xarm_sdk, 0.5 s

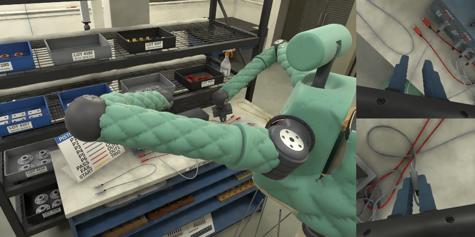R 527 -336 94, 3 -42 -91, -75 -61 26, 10. L 656 154 210, 26 5 -97, 18 -98 0, 23. Camera -20 901 957, 49 -68 -55, -80 -60 3
right.set_servo_cartesian([526.8, -336.5, 93.6, 164.0, -19.4, -45.5])
right.set_gripper_position(81)
left.set_servo_cartesian([655.5, 154.4, 210.1, -179.9, -15.0, 10.1])
left.set_gripper_position(181)

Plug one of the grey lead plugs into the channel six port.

right.set_servo_cartesian([567.0, -260.3, 68.7, 159.6, -19.1, -17.8])
right.set_gripper_position(0)
left.set_servo_cartesian([655.2, 155.1, 209.2, -179.9, -15.1, 10.1])
